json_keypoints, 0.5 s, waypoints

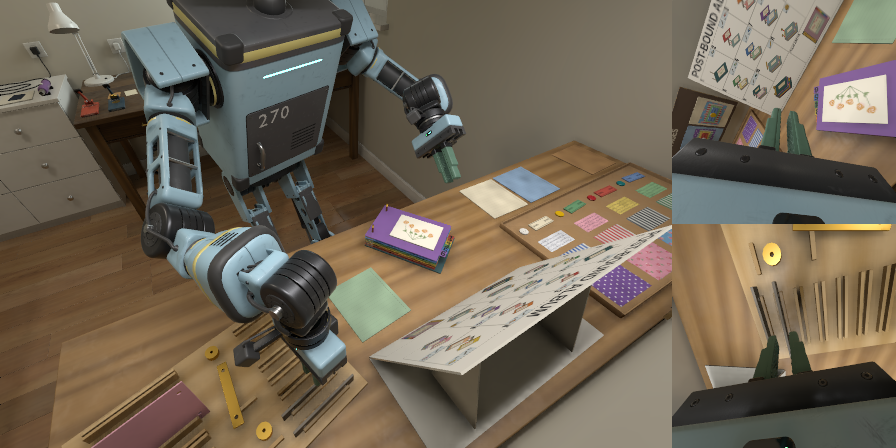R 614 -350 77, 6 -4 -100, -100 -1 -6, 16. L 531 126 183, 76 -36 -54, -62 -13 -78, 10. Base. Camera 803 -449 600, -55 47 -69, 67 74 -3
{"right": {"points": [606.2, -344.3, 196.2, 631.7, -349.4, 77.6, 595.4, -349.8, 75.4]}, "left": {"points": [440.2, 170.2, 248.3, 521.8, 124.4, 171.6, 540.6, 128.5, 195.2]}, "base": [0.0, 0.0, 0.000]}

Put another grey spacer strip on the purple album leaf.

{"right": {"points": [615.2, -352.8, 184.2, 634.3, -358.4, 64.5, 597.9, -358.7, 64.2]}, "left": {"points": [440.2, 170.3, 248.3, 521.7, 124.5, 171.5, 540.5, 128.5, 195.2]}, "base": [0.2, 0.2, 0.000]}
